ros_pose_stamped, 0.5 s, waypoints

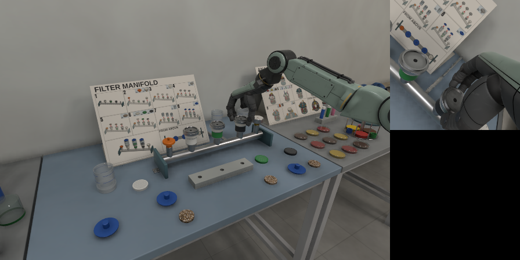R 625 -138 128, 0 0 -100, 97 -25 0, 52, tips 20 20 148, 31 91 150, 7 91 150, -13 51 68. Camera 293 628 473, 53 -73 -43, -81 -58 0
pose: {position: {x: 0.6245, y: -0.1383, z: 0.1281}, orientation: {x: 0.789, y: 0.614, z: 0.000, w: 0.003}}
gripper: {position: 0.0522}
thumb: {thumb_x: 0.0197, thumb_y: 0.0198, thumb_z: 0.1483}
index: {index_x: 0.0314, index_y: 0.0907, index_z: 0.1498}
middle: {middle_x: 0.0073, middle_y: 0.0914, middle_z: 0.1496}
ring: {ring_x: -0.0134, ring_y: 0.0513, ring_z: 0.0678}

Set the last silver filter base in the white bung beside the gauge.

pose: {position: {x: 0.6243, y: -0.1382, z: 0.1528}, orientation: {x: 0.789, y: 0.614, z: -0.001, w: 0.002}}
gripper: {position: 0.0690}
thumb: {thumb_x: 0.0197, thumb_y: 0.0121, thumb_z: 0.1483}
index: {index_x: 0.0310, index_y: 0.1001, index_z: 0.1499}
middle: {middle_x: 0.0083, middle_y: 0.1010, middle_z: 0.1497}
ring: {ring_x: -0.0134, ring_y: 0.0498, ring_z: 0.0734}
